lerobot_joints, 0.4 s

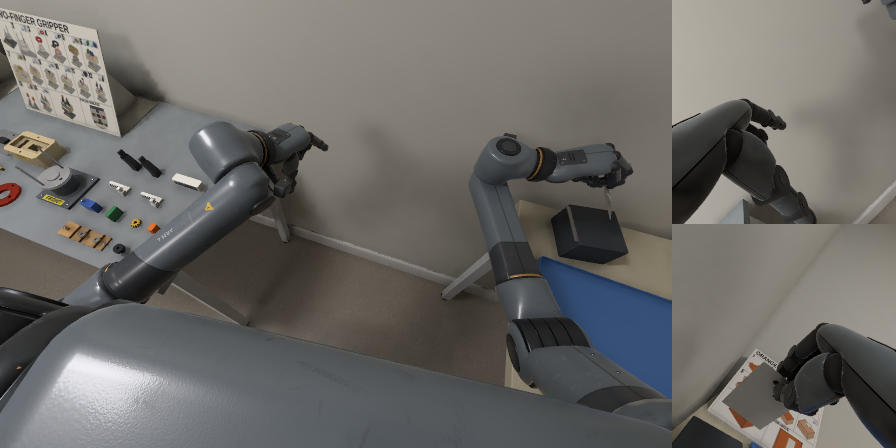R joints 23 14 -11 70 -72 -101 90, 573 -438 230, 1 -81 -59, 1 -59 81, 0, tips 17 41 122, 24 54 124, 6 52 124, -14 43 57. L joints -2 42 -22 138 18 -63 26, 498 164 215, 25 -9 -96, -90 34 -27, 71, tips 17 13 122, 29 -105 124, 6 -44 75, -13 -40 66. Torso joints 732. Base. Camera 115 14 670, 49 10 -87, 21 -98 0
{"right_j1.pos": 23.2, "right_j2.pos": 14.4, "right_j3.pos": -10.5, "right_j4.pos": 69.8, "right_j5.pos": -72.4, "right_j6.pos": -100.8, "right_j7.pos": 90.1, "right_grip.pos": 0, "right_thumb_x.pos": 16.8, "right_thumb_y.pos": 40.6, "right_thumb_z.pos": 122.3, "right_index_x.pos": 24.1, "right_index_y.pos": 53.6, "right_index_z.pos": 123.6, "right_middle_x.pos": 5.6, "right_middle_y.pos": 52.3, "right_middle_z.pos": 124.2, "right_ring_x.pos": -13.5, "right_ring_y.pos": 42.7, "right_ring_z.pos": 56.6, "left_j1.pos": -2.3, "left_j2.pos": 42.0, "left_j3.pos": -21.8, "left_j4.pos": 137.6, "left_j5.pos": 18.1, "left_j6.pos": -63.1, "left_j7.pos": 26.5, "left_grip.pos": 74, "left_thumb_x.pos": 16.8, "left_thumb_y.pos": 12.9, "left_thumb_z.pos": 121.8, "left_index_x.pos": 29.0, "left_index_y.pos": -105.3, "left_index_z.pos": 123.7, "left_middle_x.pos": 5.6, "left_middle_y.pos": -44.0, "left_middle_z.pos": 74.8, "left_ring_x.pos": -13.1, "left_ring_y.pos": -40.5, "left_ring_z.pos": 66.4, "t1.pos": 732.5, "forward.pos": 0.0, "left.pos": 0.0, "turn_left.pos": 0.0}

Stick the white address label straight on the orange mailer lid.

{"right_j1.pos": 16.4, "right_j2.pos": 14.7, "right_j3.pos": -15.1, "right_j4.pos": 79.9, "right_j5.pos": -73.9, "right_j6.pos": -96.1, "right_j7.pos": 89.1, "right_grip.pos": 0, "right_thumb_x.pos": 17.8, "right_thumb_y.pos": 49.6, "right_thumb_z.pos": 119.3, "right_index_x.pos": 24.1, "right_index_y.pos": 47.6, "right_index_z.pos": 121.1, "right_middle_x.pos": 5.6, "right_middle_y.pos": 47.6, "right_middle_z.pos": 121.8, "right_ring_x.pos": -13.4, "right_ring_y.pos": 42.7, "right_ring_z.pos": 56.5, "left_j1.pos": -2.4, "left_j2.pos": 42.0, "left_j3.pos": -21.8, "left_j4.pos": 137.7, "left_j5.pos": 18.0, "left_j6.pos": -63.1, "left_j7.pos": 26.5, "left_grip.pos": 74, "left_thumb_x.pos": 17.0, "left_thumb_y.pos": 12.1, "left_thumb_z.pos": 121.8, "left_index_x.pos": 29.1, "left_index_y.pos": -105.9, "left_index_z.pos": 123.2, "left_middle_x.pos": 5.6, "left_middle_y.pos": -44.0, "left_middle_z.pos": 74.0, "left_ring_x.pos": -13.2, "left_ring_y.pos": -40.5, "left_ring_z.pos": 66.0, "t1.pos": 732.5, "forward.pos": 0.1, "left.pos": 0.0, "turn_left.pos": 0.0}
